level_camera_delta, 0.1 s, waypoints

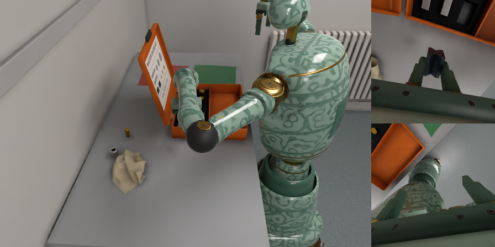R 340 495 1305, 0 100 0, 56 0 83, 110. L -11 735 909, 0 100 -1, 100 0 -2, 30. Base. Camera 861, -2 62 78, 100 2 0

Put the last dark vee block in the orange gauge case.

R500500500500500500500 L529505558500496501471
